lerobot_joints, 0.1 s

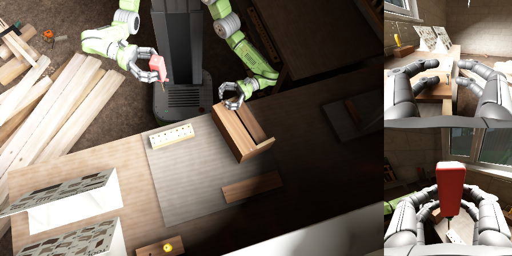R joints 16 -30 75 86 113 -108 75, 485 -53 1303, 40 91 -14, 92 -40 2, 35, tips 19 -22 144, 18 28 147, -18 28 147, -18 -22 144. L joints 41 -16 43 50 132 -130 33, 458 200 997, 44 -90 -3, -90 -44 0, 30, tips 18 23 131, 18 -23 131, -18 -23 130, -18 23 130. Torso joints 819. Base. Camera 1091 74 2208, -38 -1 -92, 2 100 -2
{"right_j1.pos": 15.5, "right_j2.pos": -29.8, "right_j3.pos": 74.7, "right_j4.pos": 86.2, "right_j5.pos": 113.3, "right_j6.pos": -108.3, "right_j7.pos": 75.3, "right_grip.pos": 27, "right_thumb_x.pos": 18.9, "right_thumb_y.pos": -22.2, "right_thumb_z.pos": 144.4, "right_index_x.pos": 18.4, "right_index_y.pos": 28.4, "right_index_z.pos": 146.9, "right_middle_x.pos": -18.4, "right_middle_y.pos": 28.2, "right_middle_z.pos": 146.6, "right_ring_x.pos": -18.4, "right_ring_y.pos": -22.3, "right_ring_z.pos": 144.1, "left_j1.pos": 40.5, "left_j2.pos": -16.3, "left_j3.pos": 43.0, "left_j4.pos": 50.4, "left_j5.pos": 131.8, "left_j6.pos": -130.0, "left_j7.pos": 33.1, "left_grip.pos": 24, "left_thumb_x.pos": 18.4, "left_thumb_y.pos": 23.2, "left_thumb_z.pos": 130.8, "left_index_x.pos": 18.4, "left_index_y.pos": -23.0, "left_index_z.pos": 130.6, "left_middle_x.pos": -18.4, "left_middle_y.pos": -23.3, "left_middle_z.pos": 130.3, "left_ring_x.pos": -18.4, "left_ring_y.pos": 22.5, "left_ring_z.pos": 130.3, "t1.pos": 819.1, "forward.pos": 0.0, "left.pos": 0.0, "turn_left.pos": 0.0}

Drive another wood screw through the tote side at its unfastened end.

{"right_j1.pos": 15.5, "right_j2.pos": -29.8, "right_j3.pos": 74.7, "right_j4.pos": 86.3, "right_j5.pos": 113.4, "right_j6.pos": -108.3, "right_j7.pos": 75.3, "right_grip.pos": 16, "right_thumb_x.pos": 18.8, "right_thumb_y.pos": 14.1, "right_thumb_z.pos": 123.8, "right_index_x.pos": 17.4, "right_index_y.pos": -26.7, "right_index_z.pos": 110.9, "right_middle_x.pos": -19.4, "right_middle_y.pos": -25.6, "right_middle_z.pos": 111.6, "right_ring_x.pos": -19.4, "right_ring_y.pos": 25.8, "right_ring_z.pos": 113.1, "left_j1.pos": 40.9, "left_j2.pos": -16.5, "left_j3.pos": 43.1, "left_j4.pos": 50.5, "left_j5.pos": 132.2, "left_j6.pos": -130.6, "left_j7.pos": 33.5, "left_grip.pos": 24, "left_thumb_x.pos": 18.4, "left_thumb_y.pos": 23.1, "left_thumb_z.pos": 130.8, "left_index_x.pos": 18.4, "left_index_y.pos": -23.4, "left_index_z.pos": 130.6, "left_middle_x.pos": -18.4, "left_middle_y.pos": -23.4, "left_middle_z.pos": 130.2, "left_ring_x.pos": -18.4, "left_ring_y.pos": 22.7, "left_ring_z.pos": 130.1, "t1.pos": 819.2, "forward.pos": 0.0, "left.pos": -0.1, "turn_left.pos": 0.0}
